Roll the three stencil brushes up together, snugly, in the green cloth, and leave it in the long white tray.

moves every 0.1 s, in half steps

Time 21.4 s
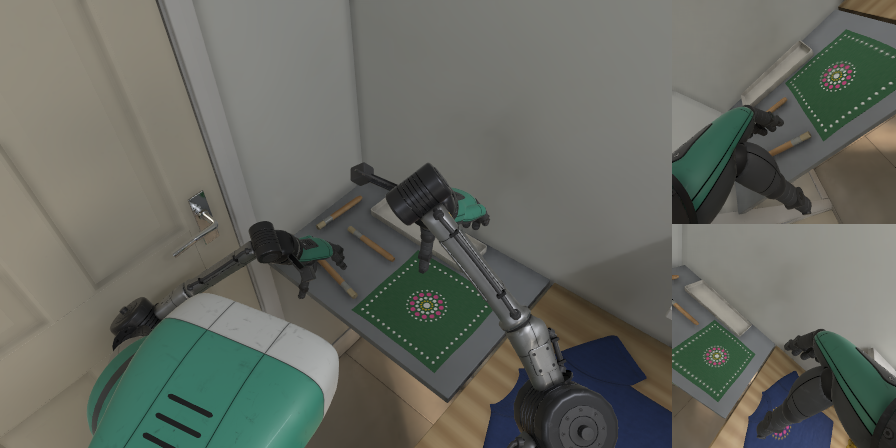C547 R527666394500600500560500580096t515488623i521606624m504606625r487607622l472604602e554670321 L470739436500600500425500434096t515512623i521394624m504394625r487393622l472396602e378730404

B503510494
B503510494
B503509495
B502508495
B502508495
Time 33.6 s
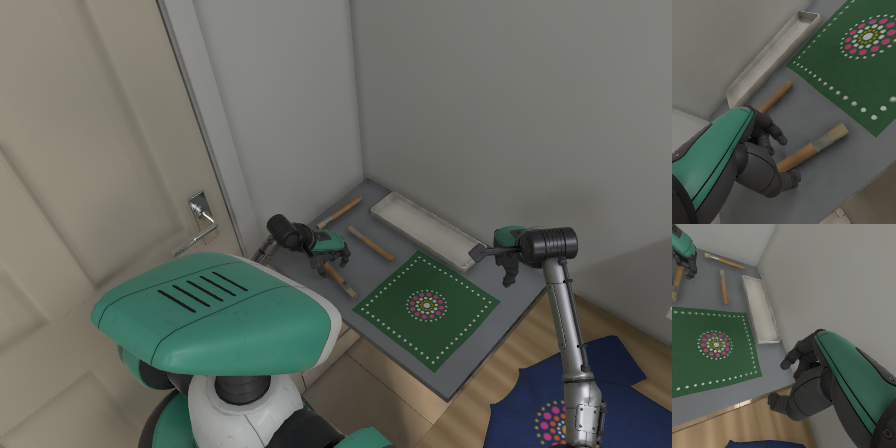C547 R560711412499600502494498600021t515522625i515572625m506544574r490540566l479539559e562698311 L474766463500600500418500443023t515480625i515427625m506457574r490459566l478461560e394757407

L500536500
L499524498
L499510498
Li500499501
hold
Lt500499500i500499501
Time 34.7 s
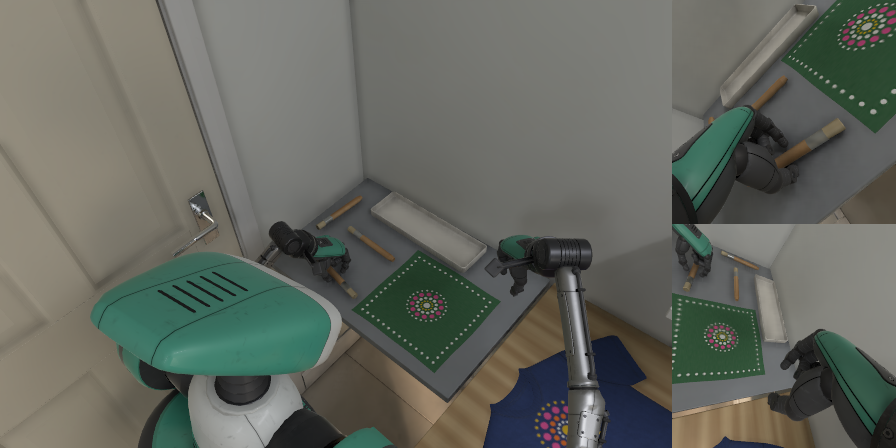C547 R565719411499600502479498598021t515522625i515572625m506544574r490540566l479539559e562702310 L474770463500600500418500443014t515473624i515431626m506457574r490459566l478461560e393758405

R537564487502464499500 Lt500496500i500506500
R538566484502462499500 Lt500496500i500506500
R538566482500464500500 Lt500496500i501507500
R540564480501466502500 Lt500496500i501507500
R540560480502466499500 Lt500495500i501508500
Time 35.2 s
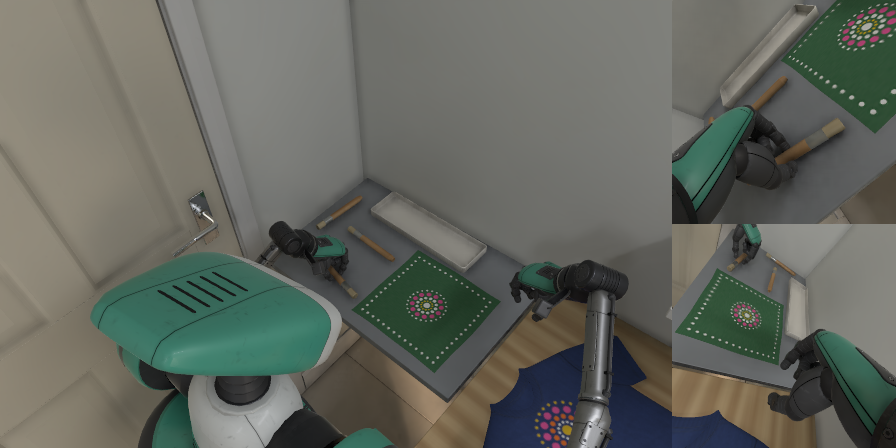C547 R575737407498600502449497586021t515522625i515572625m506544574r490540566l479539559e561709312 L474770463500600500418500443005t515468625i515438626m506457574r490459566l478461560e393758405

R534552482502470499500 Lt500497499i500506498r500500499
R524538486500478500500 Lt500492497i501509496m500500498r500500498l500500498
R516522492500488500500 Lt501488496i502513495m500500497r500500497l501500497
Li502511496r500500497
R502500499499498498500 Lt502487496i502512496m500500497r500500497l501499497
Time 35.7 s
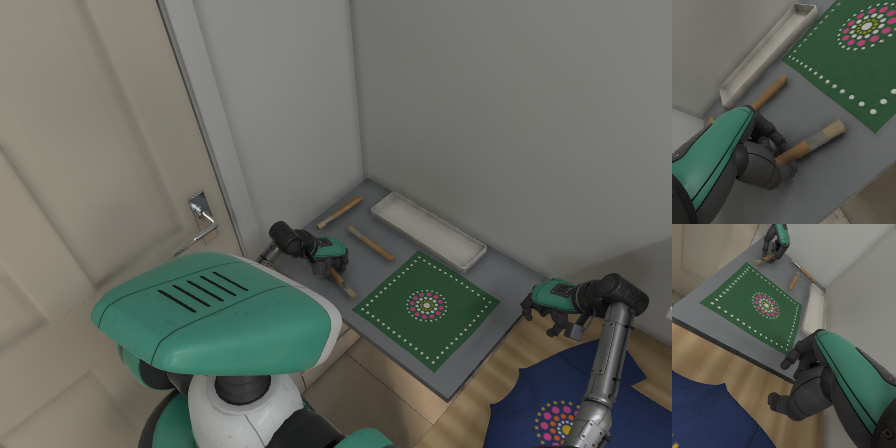C547 R581746404497600503435496576021t515522625i515572625m506544574r490540566l479539559e559710316 L474770463500600500418500443004t515467624i516440626m506456572r490460564l479461557e393758405

Lm500500497r500500497
L500488500m500500497r500500497l500500498
L500470500t501489496m500500497r499500497l500500498
L511450495
L532438486500496500500m500500497r500499497l500499498
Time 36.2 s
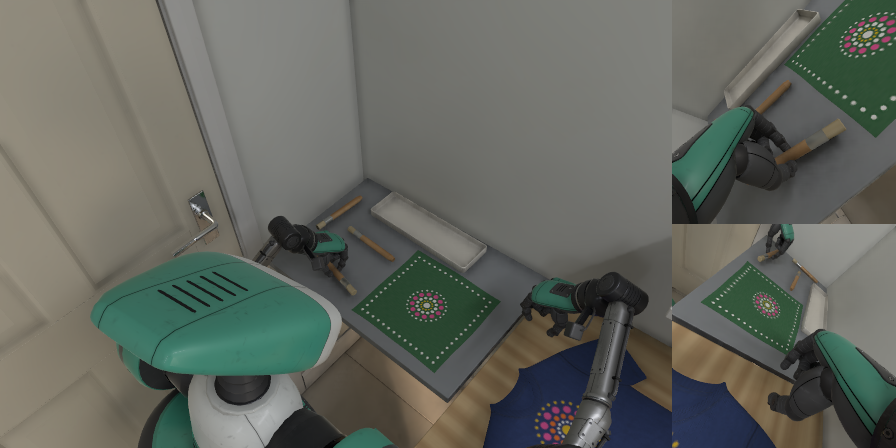C547 R581745404498600502434497575021t515522625i515572625m506544574r490540566l479539559e559710316 L475764463500600500418500443004t515467624i516440626m506456568r490460559l479460554e395757408

L557450477500494500500
L577476468500494500500t501488497m500500497r500499498l500499498e568504515
L590494461500492500500
L593498459502492499500m500499497r499499499l500499499
L591498460502492499500
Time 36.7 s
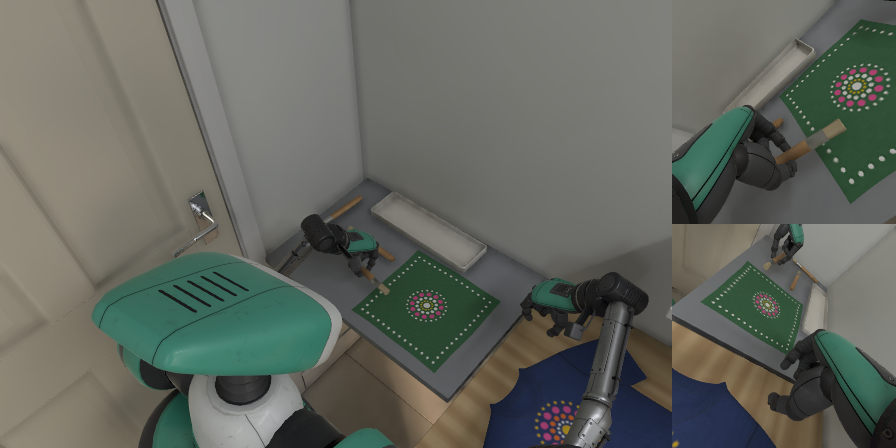C547 R581745404498600502434497575021t515522625i515572625m506544574r490540566l479539559e559710316 L495758455500600500422500437004t515467624i516440626m506456564r490458557l478459551e412757413

L591500460500492500500
L591500460500492500500
L591498460501492497500e561480512
L588504463501492497500e549472527
L582512464502492499500e544466533
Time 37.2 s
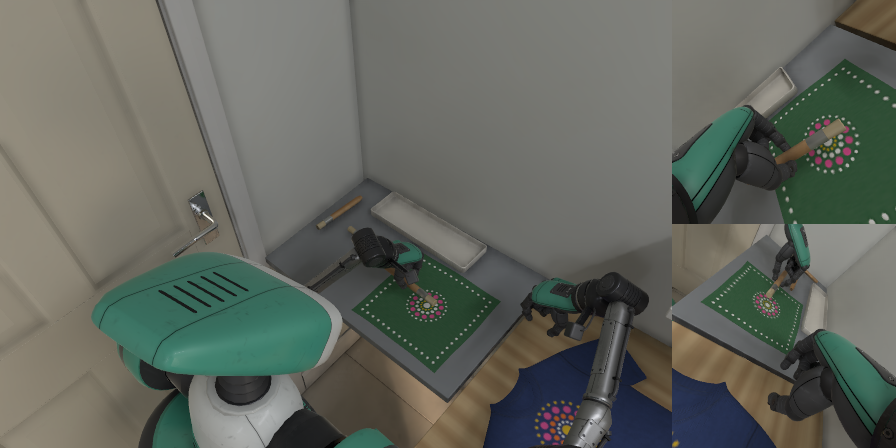C547 R581745404498600502434497575021t515522625i515572625m506544574r490540566l479539559e559710316 L521758444500600500427500432005t515467624i516440626m506455563r490458556l478458551e430753415

L562526473500494500500e529476522
L534542487499496498500e507494503
L513550494e492508491
L502546496
L499530498
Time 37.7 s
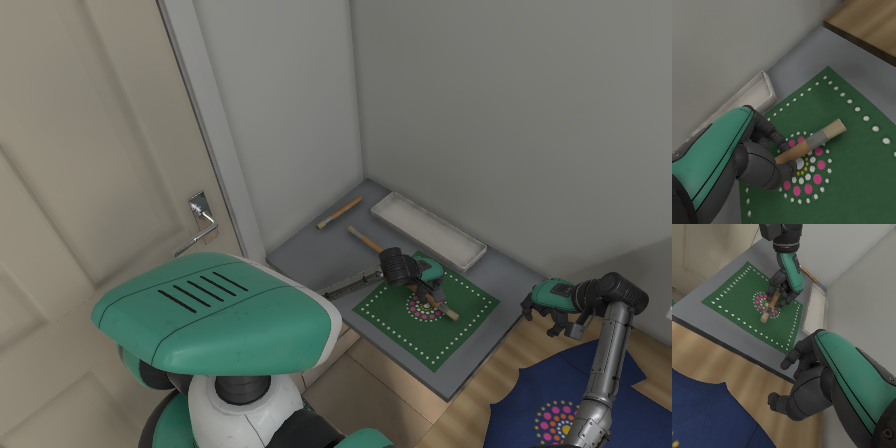C547 R581745404498600502434497575021t515522625i515572625m506544574r490540566l479539559e559710316 L530768440500600499429499429005t515467624i516440626m506455563r490458556l478458551e433751417

hold
hold
L502498503t501489497r500499499
L504490507t501496498i501504498m500500502r500500502l500501501
L504468507t500507500i500492500m500501507r500501504l501501503
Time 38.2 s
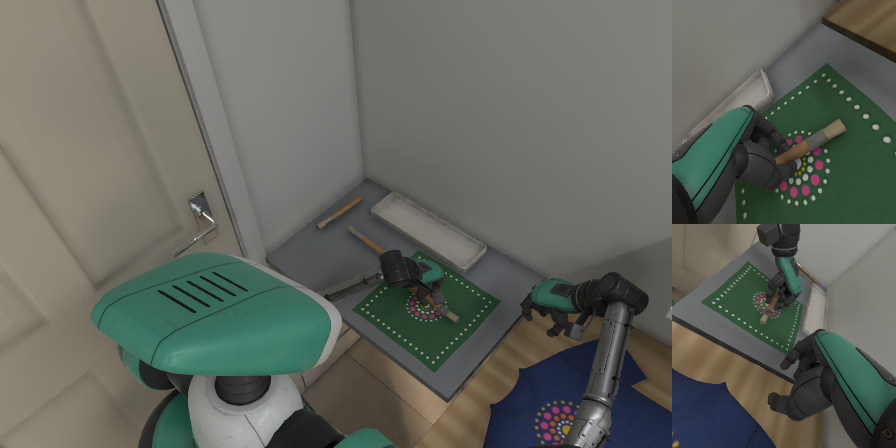C547 R581745404498600502434497575021t515522625i515572625m506544574r490540566l479539559e559710316 L530769441500600500429500429005t515468624i516440625m506455563r490458556l478459551e433751416

L500448507t500514500i499484500m500503508r500502508l501502507
L478446524t500515500i499483500m500501508r500501505l501501504
L457456548t500510500i499490500m500500505r500500502
L444476571t500504500i500497500m500499503r500500502l500500502
L440490583500502500500l500501502
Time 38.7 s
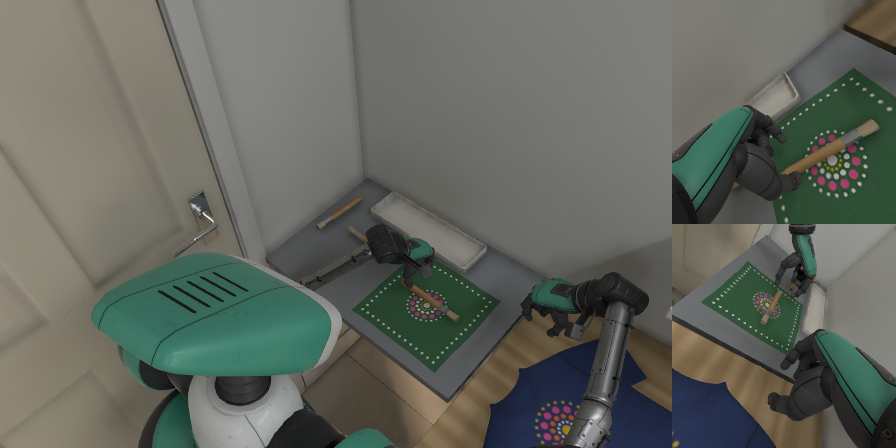C547 R581745404498600502434497575021t515522625i515572625m506544574r490540566l479539559e559710316 L523758450500600500429500429028t515483624i515423625m506457573r490459563l479460557e430748422

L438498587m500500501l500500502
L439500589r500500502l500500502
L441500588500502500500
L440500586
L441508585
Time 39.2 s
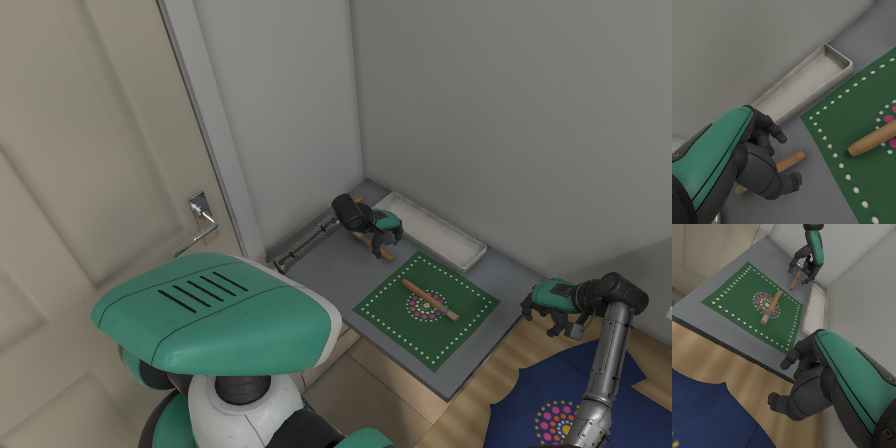C547 R581745404498600502434497575021t515522625i515572625m506544574r490540566l479539559e559710316 L506758474500600500428500431028t515483624i515423625m506457574r490459566l478461560e418745428

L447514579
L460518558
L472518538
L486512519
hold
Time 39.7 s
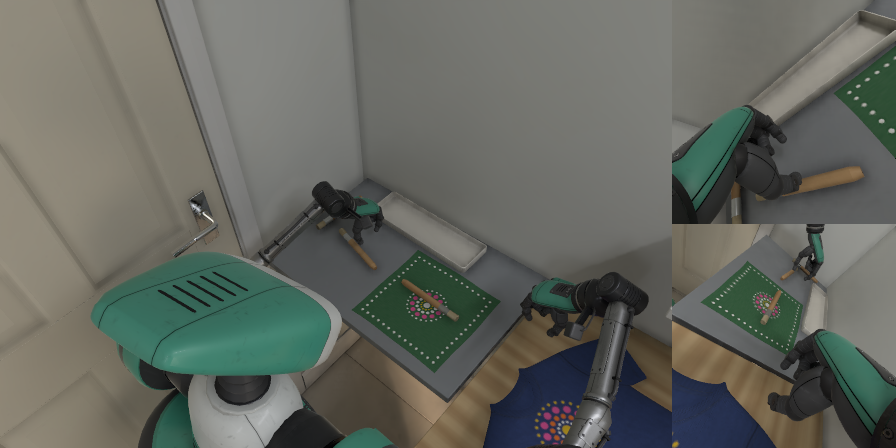C547 R581745404498600502434497575021t515522625i515572625m506544574r490540566l479539559e559710316 L497762488500600500428500431028t515483624i515423625m506457574r490459566l478461560e412744430

L500500500
hold
hold
L498498504500494500500
L496498508500486500500
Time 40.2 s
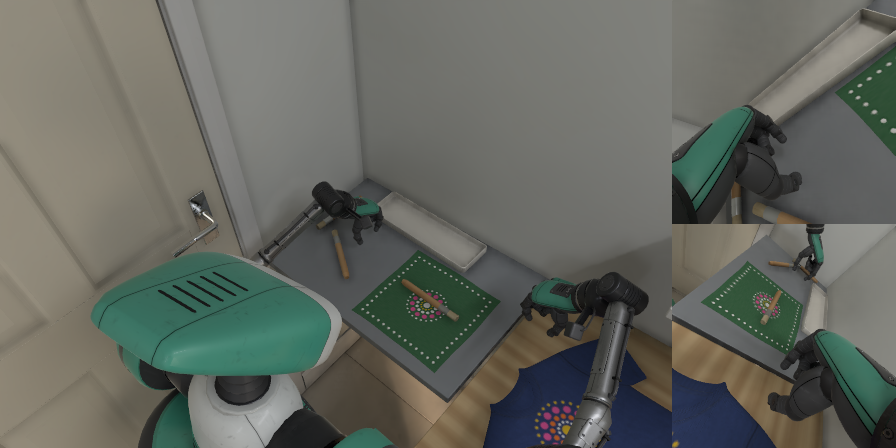C547 R581745404498600502434497575021t515522625i515572625m506544574r490540566l479539559e559710316 L497762489500600500429500429028t515483624i515423625m506457574r490459566l478461560e412744430

L492496513500476500500
L490496517500470500500
L489494519500466500500
L487496521501464502500
L487496521503464501500
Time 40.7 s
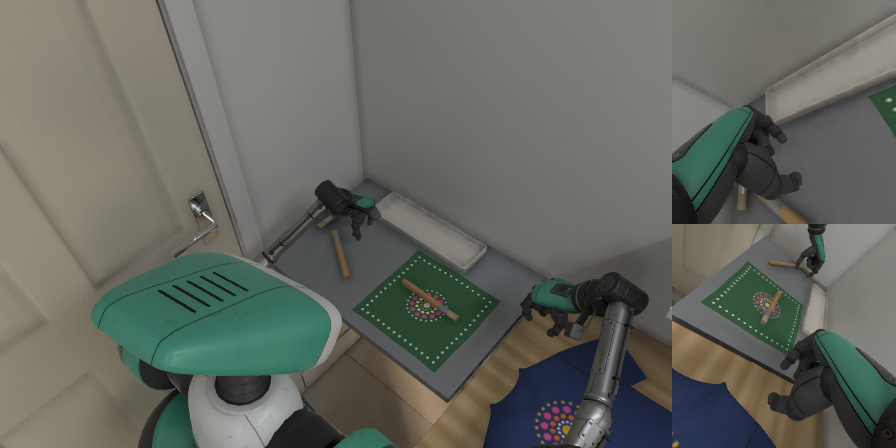C547 R581745404498600502434497575021t515522625i515572625m506544574r490540566l479539559e559710316 L494761493500600500451500413028t515483624i515423625m506457574r490459566l478461560e415744430

L489496519500464500500
L487494521500464500500
L487494521501466502500
L487496521501466502500
L489496519501464502500
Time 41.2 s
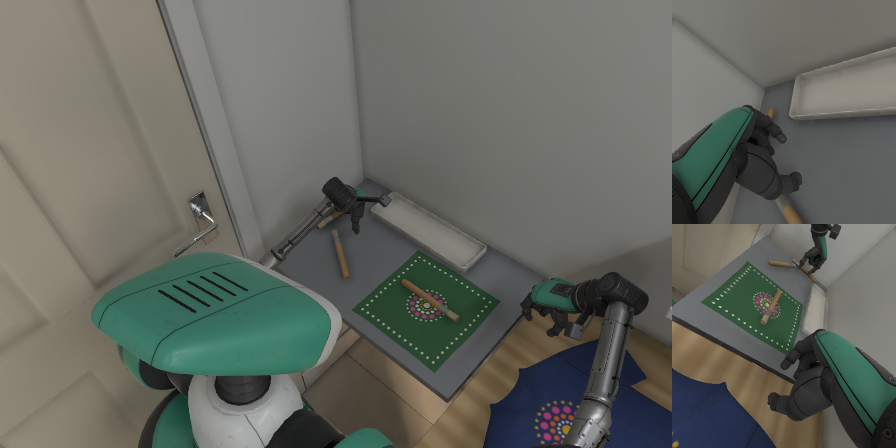C547 R581745404498600502434497575021t515522625i515572625m506544574r490540566l479539559e559710316 L490761499500600500483500402028t515483624i515423625m506457574r490459566l478461560e420743430

L487494521502464499500e519490507
L486494519502464499500e518488509
L486494519501464502500
L489496519501466502500
L488496522500466500500
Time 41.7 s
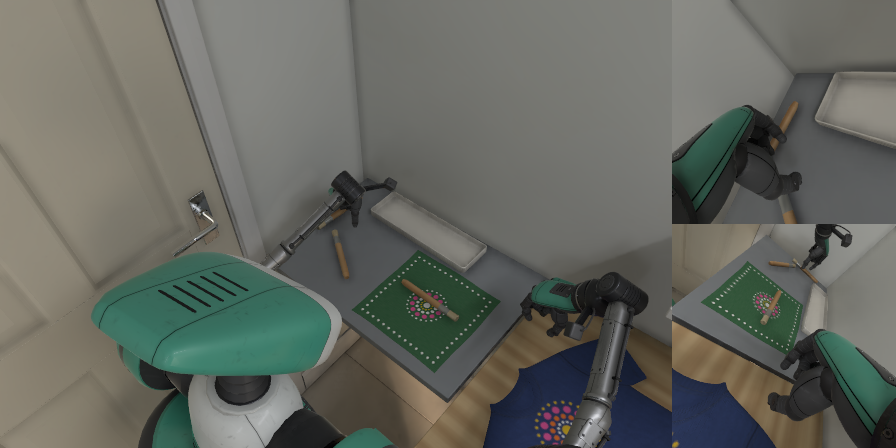C547 R581745404498600502434497575021t515522625i515572625m506544574r490540566l479539559e559710316 L487759504500600500516500401028t515483624i515423625m506457574r490459566l478461560e426740432

L487496521500464500500
L487494521500464500500
L487496521501464502500
L484498523501464502500
L483498526502466499500
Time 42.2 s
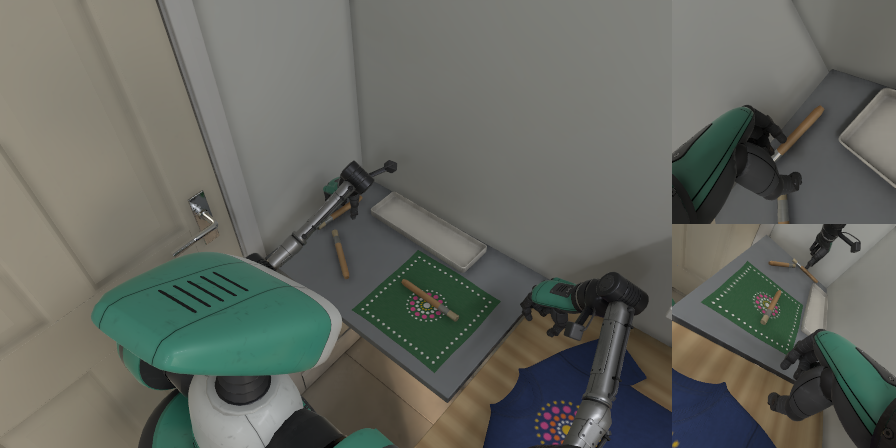C547 R581745404498600502434497575021t515522625i515572625m506544574r490540566l479539559e559710316 L483759510500600500549500413028t515483624i515423625m506457574r490459566l478461560e434734434

L481502532502466499500
L477508537500468500500
L477514537500478500500
L481518532500490500500
L486512519
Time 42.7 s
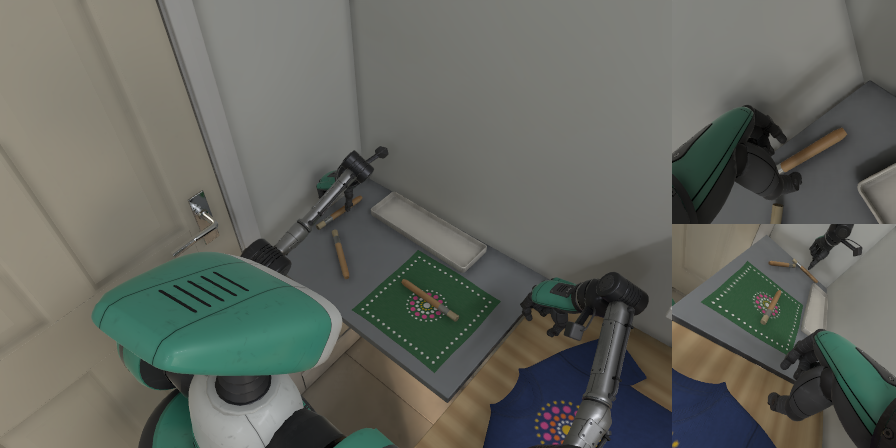C547 R581745404498600502434497575021t515522625i515572625m506544574r490540566l479539559e559710316 L478762519500600499567499426028t515483624i515423625m506457574r490459566l478461560e439727437

L494502506
hold
hold
L501516494t500497500i500503500
L502530492501502502500t500495500i500505500
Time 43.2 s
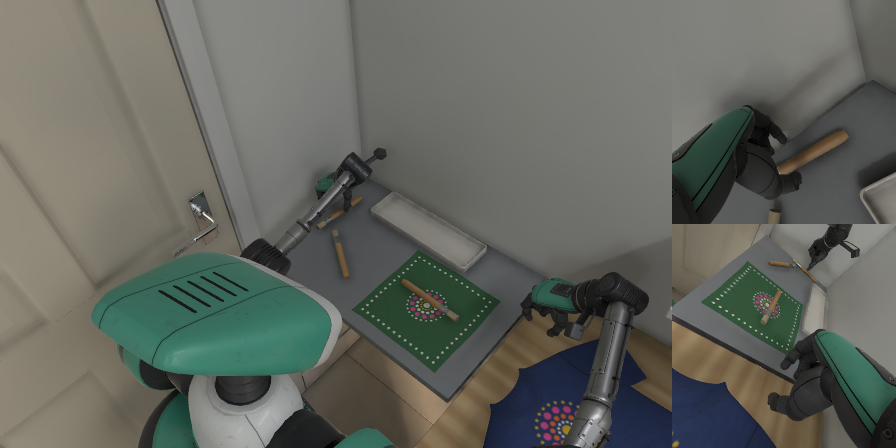C547 R581745404498600502434497575021t515522625i515572625m506544574r490540566l479539559e559710316 L478765520500600500567500426026t515482624i515425625m506457574r490459566l478461560e439727437

L503536493i500505500
L502532496500502500500t500496500i500505500
L501520497t500496500i500505500
Li500505500
Lt500496500i500505500
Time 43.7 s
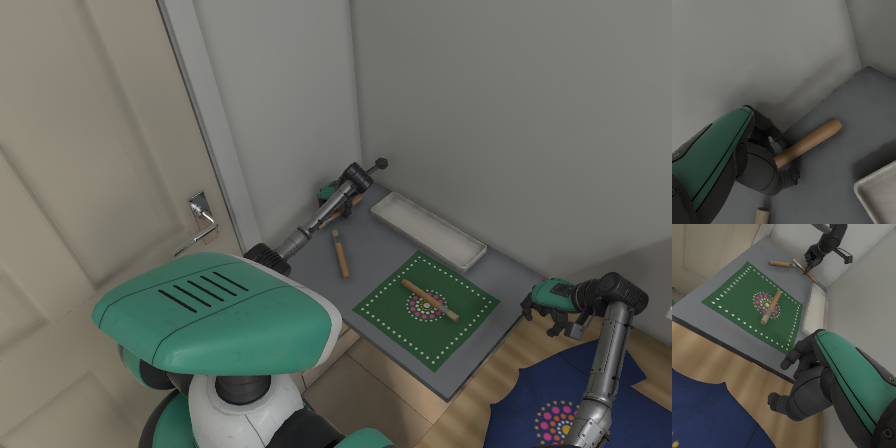C547 R581745404498600502434497575021t515522625i515572625m506544574r490540566l479539559e559710316 L478770519500600500566500425016t515476624i515432626m506457574r490459566l478461560e439729435

Lt500496500i500505500
Lt500496500i500505500
Lt500496500i500506500
Lt500496500i501506500
Lt500496500i501506500
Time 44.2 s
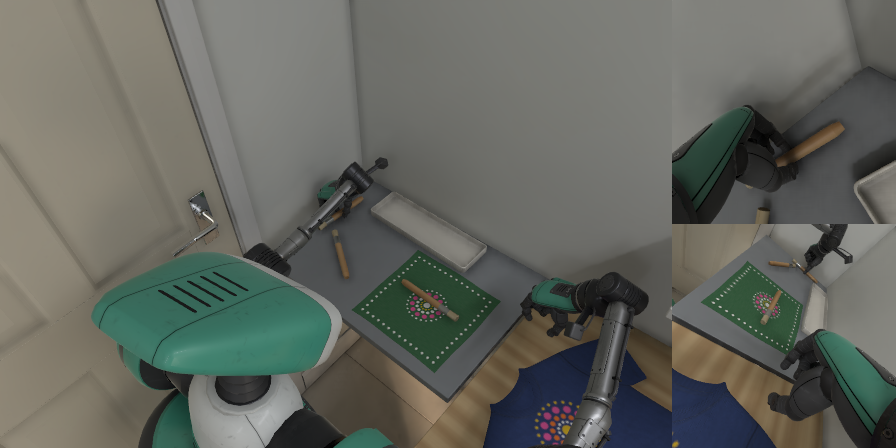C547 R581745404498600502434497575021t515522625i515572625m506544574r490540566l479539559e559710316 L478770519500600500566500425007t515470624i516440626m506457574r490459566l478461560e439729435

Lt500496500i501506500
Lt500497499i500505498r500500499l501500499
Lt500492498i501508497m500500497r500500497l501500498
L500498500t501488496i502511495l501500497
L500478500m500500497r500500497
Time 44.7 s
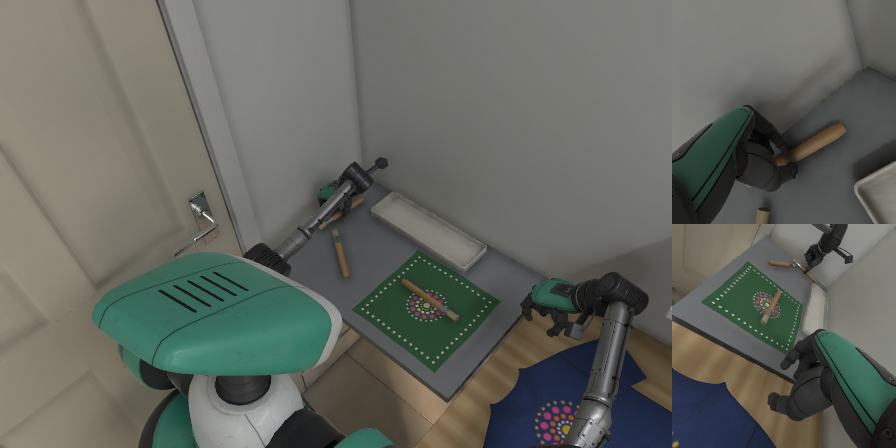C547 R581745404498600502434497575021t515522625i515572625m506544574r490540566l479539559e559710316 L478770519500600500566500425005t515470624i516442625m506457572r490459564l479461558e439729435

L502456496500502500500t501487496i502511496m500500497r500500497l501500497
L514444481500510500500t501488497m500500497r500500497
R499500498 L529444464500522500500i501512496m500500497r500500497l501500498
L539464450500530500500m500500497r500500497l500500498
L546488443500534500500
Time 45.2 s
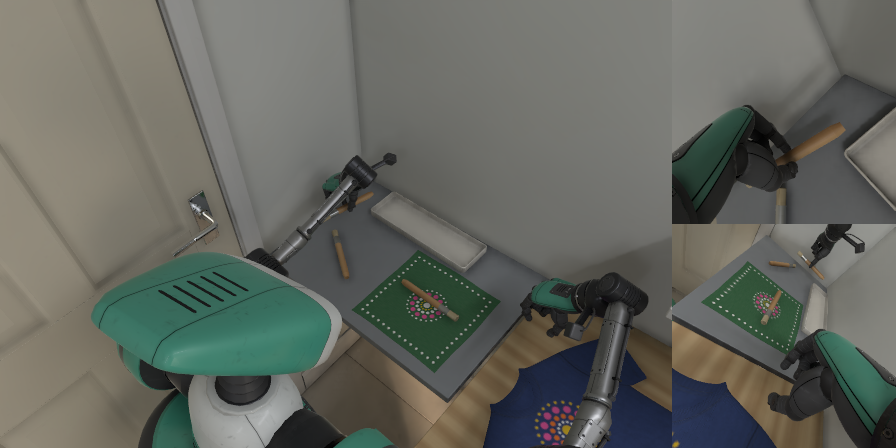C547 R581746404498600502434497575021t515522625i515572625m506544574r490540566l479539559e559710316 L484758511500600501553500415005t515469624i516442625m507456567r490460559l479461554e437732434

L550500438498536501500m500500497r500499497l500500498e486530483
L550500438497536499500
L548500439499536498500m500500497l500499498
L549500441499536498500
L549500441500536500500m500499498r500499499l500499499
